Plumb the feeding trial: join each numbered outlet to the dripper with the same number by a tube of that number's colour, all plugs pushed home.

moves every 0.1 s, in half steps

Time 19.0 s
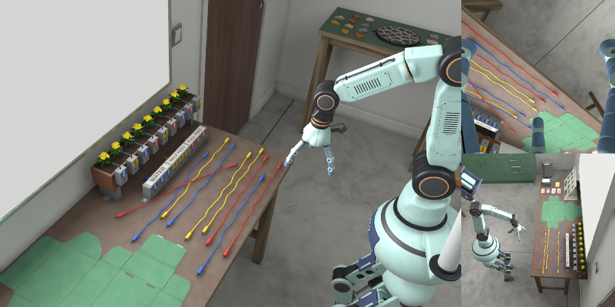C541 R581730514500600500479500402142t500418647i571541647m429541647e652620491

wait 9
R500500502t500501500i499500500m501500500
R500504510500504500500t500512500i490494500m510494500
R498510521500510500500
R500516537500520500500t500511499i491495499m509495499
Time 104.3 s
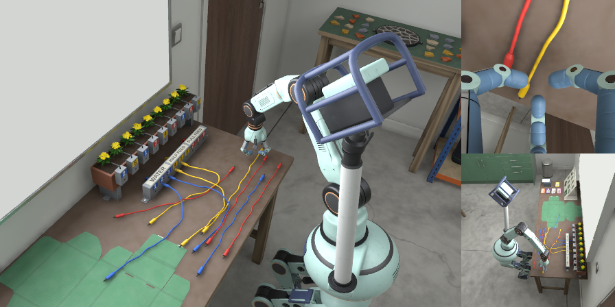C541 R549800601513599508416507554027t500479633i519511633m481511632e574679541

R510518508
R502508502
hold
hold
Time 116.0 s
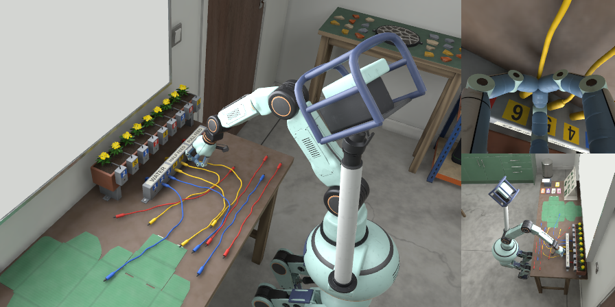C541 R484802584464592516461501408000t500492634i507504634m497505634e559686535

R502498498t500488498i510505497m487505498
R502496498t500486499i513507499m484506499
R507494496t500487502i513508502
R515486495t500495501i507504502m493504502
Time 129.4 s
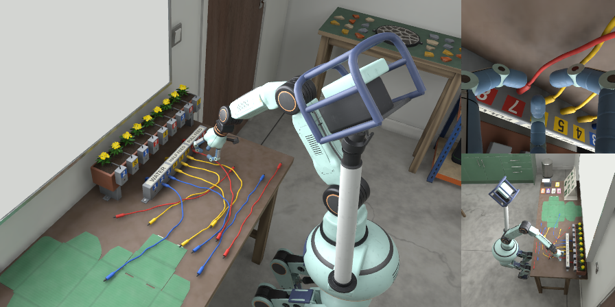C541 R496797592464592515462501407028t500478633i520511633m481511633e565681536

R569462478496544493500
R575468477494556491500
R581474478494562491500
R584480479492564492500
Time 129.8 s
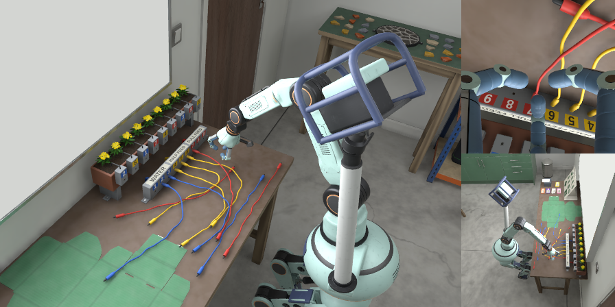C541 R512790587476594524430500428027t500479632i519510633m481511633e574672528

R584486481492564492500
R586490483490566494500
R585494485491566496500
R585498485491564496500
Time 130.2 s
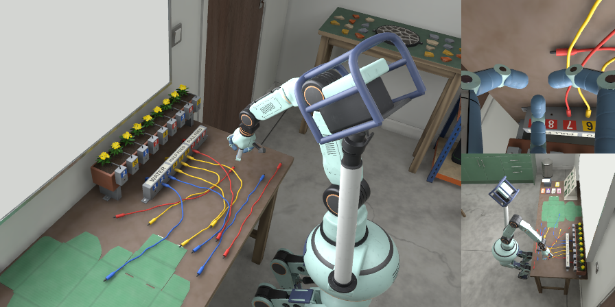C541 R531788583491596525405499469027t500479632i519510633m481511633e581667522

R585502485489564496500
R587508487489564498500
R586514489490562500500
R584522490490560500500
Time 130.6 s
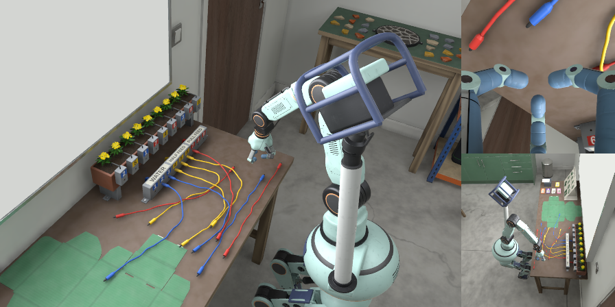C541 R550789580502598519401499517026t500479632i519510633m481511633e586665520

R580534490492550500500
R574544494494538499500
R559546497496524501500
R541544499498512500500
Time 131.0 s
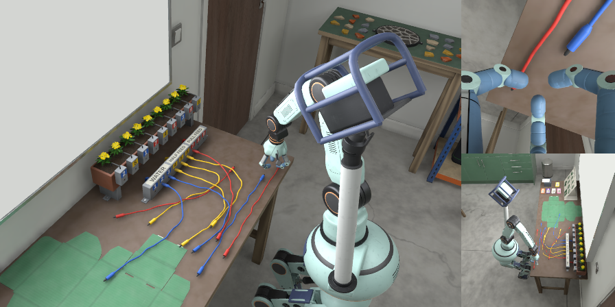C541 R566798579506599512411500545026t500479632i519510633m481511633e586666524

R525534501
R510520500
R502510502
hold
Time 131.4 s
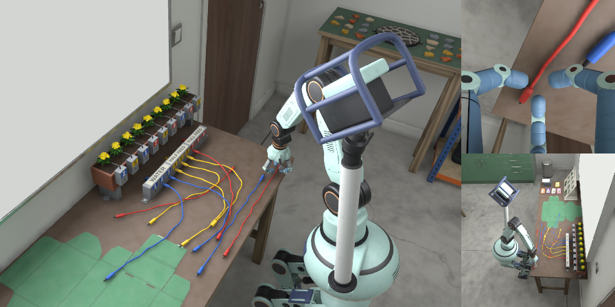C541 R570803579507599512412500547026t500479632i519510633m481511633e585668528

R500500500
hold
R500500500500502500500
R499502504
R500502510
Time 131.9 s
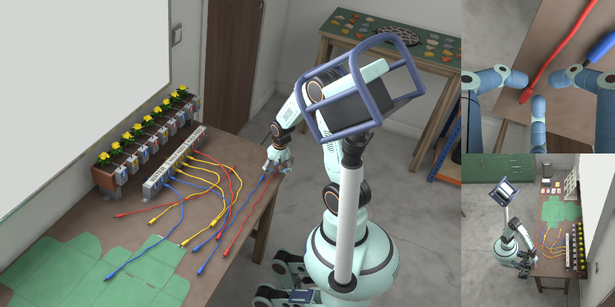C541 R570803579507599512412500547026t500479632i519510633m481511633e584668528

R503502512
R503504512502502500500
R502504510
R500504510
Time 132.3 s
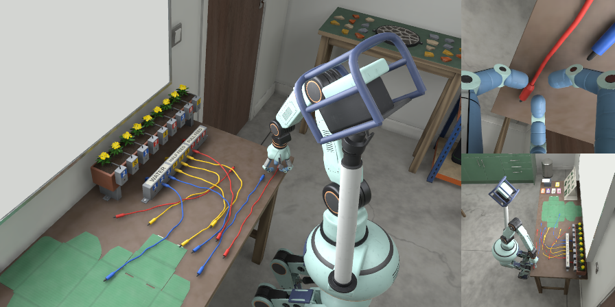C541 R570804582507599512412500548026t500479632i519510633m481511633e584669530

R500504510
R502506508500502500500
R501508506
R500510502500500500500
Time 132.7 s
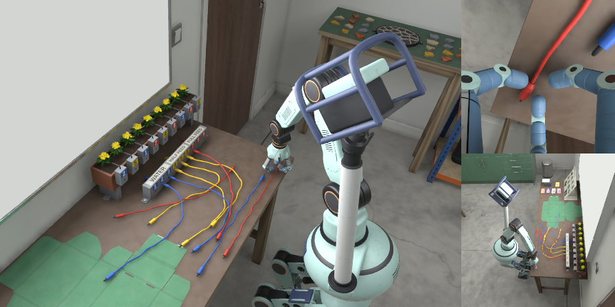C541 R570805583507599512413500549026t500479632i519510633m481511633e583670532

R500510500
R500510500
R500508500
R500508500
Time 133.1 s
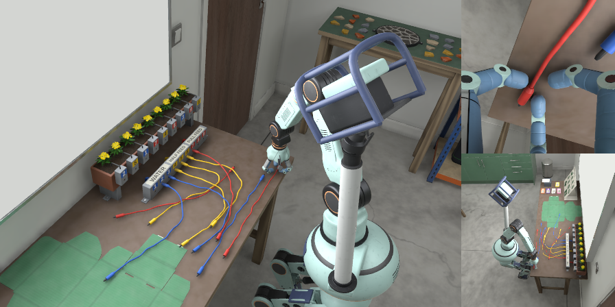C541 R570807583507599512413500549026t500479632i518510632m481511633e582671533

hold
R500498500
Ri501501502
hold
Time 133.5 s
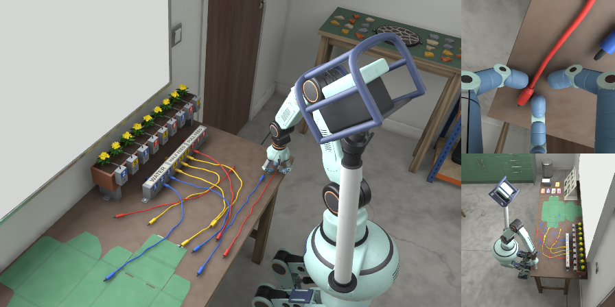C541 R570807583507599512413500549026t500479632i518510632m481511633e582671533

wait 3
Rt500505500i496498501m504497500
R500502500i496498500
Ri496498500m505497500
Rt500504500i496497500m505498500
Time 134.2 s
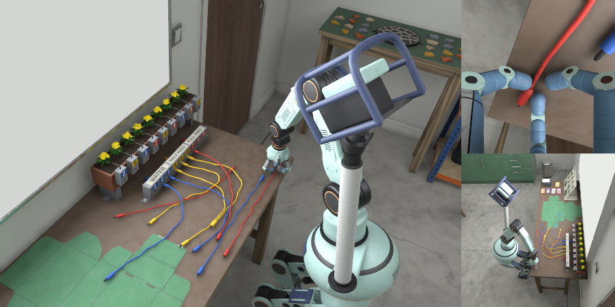C541 R570807583507599512413500549017t500484632i515509632m485508633e582671533

Rt500504500i496498500m505498500
Ri496498500m505497499
Rt500504500i496498500m505497499
Rt500504500i496498500m504497500
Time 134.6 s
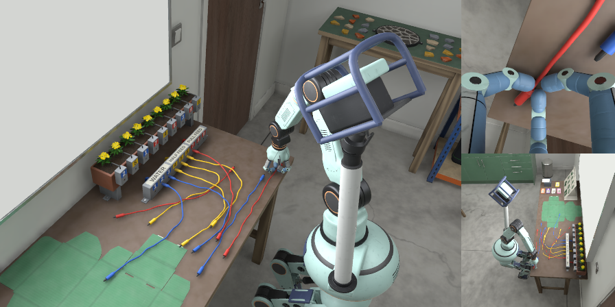C541 R570807583507599512413500549008t500487633i510506632m491506632e582671533

Rt500505500i496497500m504497500
Rt500501499i496497500m504497500
Rt500500499i496497500m504496500
Ri495497499m505496499
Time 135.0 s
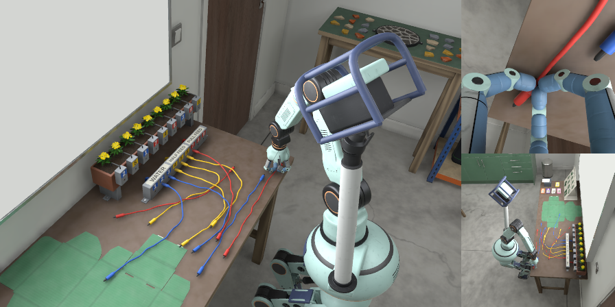C541 R570807583507599512413500549003t500488634i508504634m494505633e582671533

Ri494497499m505496499
Ri494497499m506496499
Ri493497498
Rt500503498i496498497m504497496
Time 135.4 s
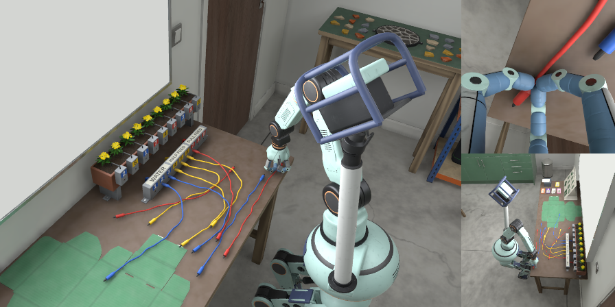C541 R570807583507599512413500549001t500486634i507503635m496503635e582671533

Rt500514490i482491483m517490482
Rt500523481i473486468m527484466
Rt500527475i469483458m531482456
Rm530482457
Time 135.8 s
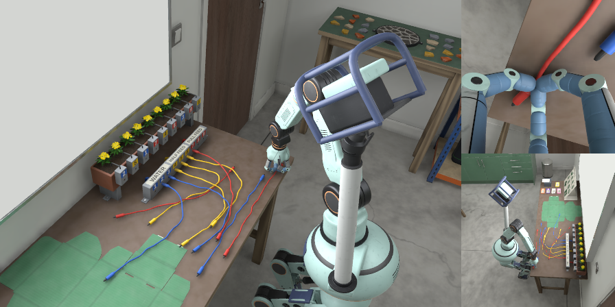C541 R570807583507599512413500549000t500488633i506502633m496502634e582671533

Rt500524479i470484463m529483462
Rt500521482i473485469m526485468
Rt500519485i475486474m524486473
Rt500521482i472485469m526484468
Rt500524479i470484464m528483463
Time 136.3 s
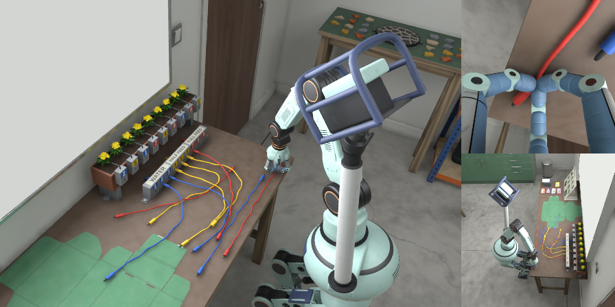C541 R570807583507599512413500549000t500489633i506503634m496503634e582671533

Rt500526476i469483459m530482458
Rm530482457
hold
hold
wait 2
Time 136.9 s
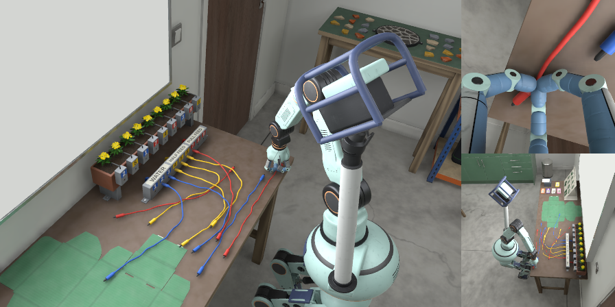C541 R570807583507599512413500549000t500489633i506503634m496503634e582671533

R500498502
R500492502
R500482500t500524478i470483462m529482461
R500472500t500521482i472485469m526484468
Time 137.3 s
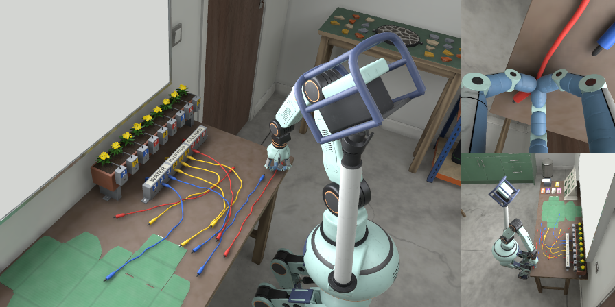C541 R570804583507599512413500549000t500489633i506503634m496503634e583670532

R500468500t500518486i476487476m523486475
R500472500t500514489i480489481m519488480
R500486500t500514490i481490483m518489482
hold
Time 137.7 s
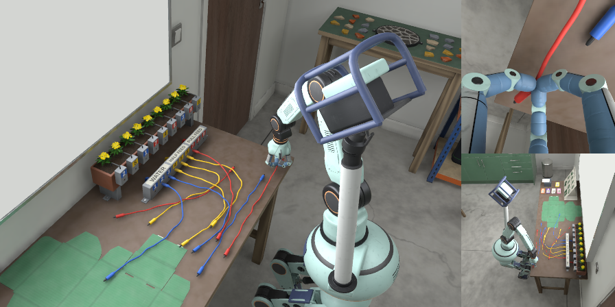C541 R570800583507599512413500549000t500488633i506503634m496503634e586667528

hold
hold
hold
R492494502500496500500
R482488504500490500500
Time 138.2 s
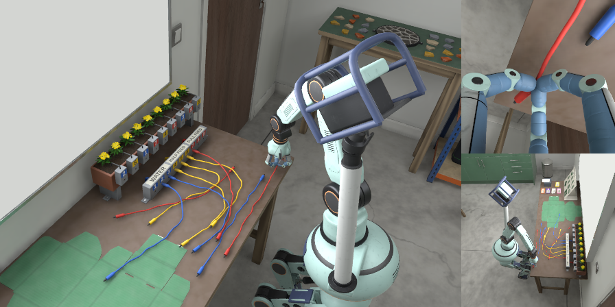C541 R569799584507599512412500548000t500488634i506503634m496503634e586667528

R469482509500478500500
R457478512502468500500
R448478516502456500500
R442482517502448500500
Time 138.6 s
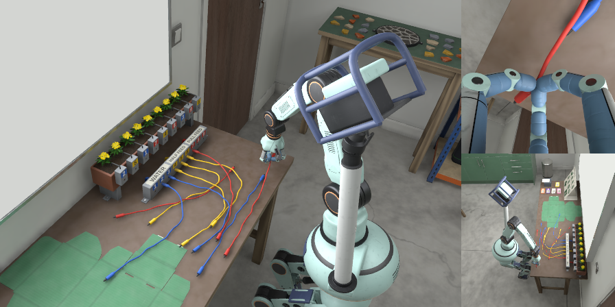C541 R561795586504599515403500526000t500488634i506503634m496503634e585667526

R440486517502444500500
R438490518502444502500
R439494520502444502500
R437496520504442501500
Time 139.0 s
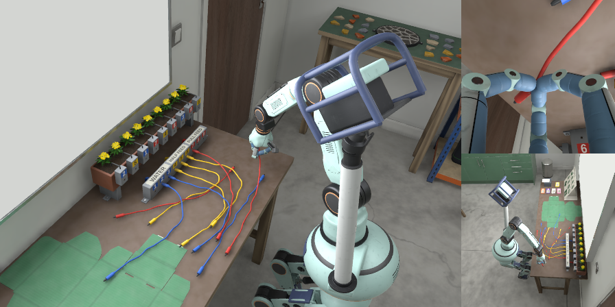C541 R547793590498599517401500484000t500488634i506503634m496503634e582669528

R436498518504442501500
R438500518503444503500
R438502518501444504500
R439504520503444503500t500515488i479489480m520488479
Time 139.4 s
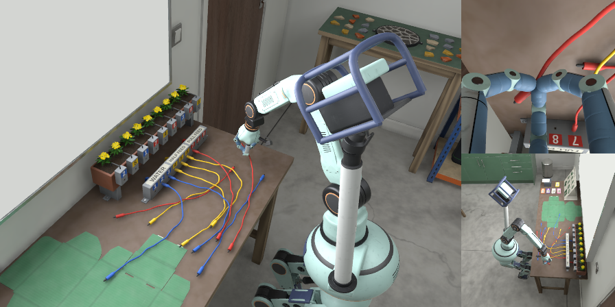C541 R533793594489598516417500444000t500488634i506503634m496503634e578672532

R439506520503442503500t500514490i480490483m518489482
R436508518503444503500
R433512519503448503500
R428516518500454502500t500514489
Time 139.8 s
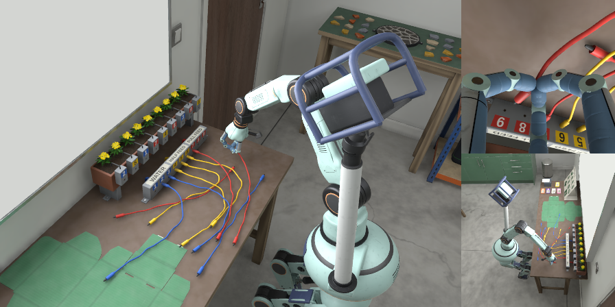C541 R519795598482598512447500415000t500488634i506503634m496503634e572678538

R426518518500466502500t500515488i479489480m520488479
R430520518500476502500t500514489i480490482m518489481
R441520513500486502500
R455518508
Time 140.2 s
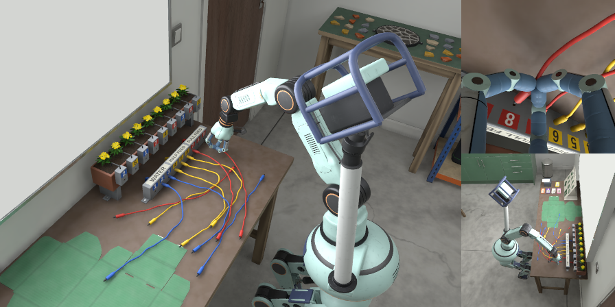C541 R504799602480598507464499407000t500488634i506503634m496503634e564687544

R470512505
R484506503
hold
R498500500
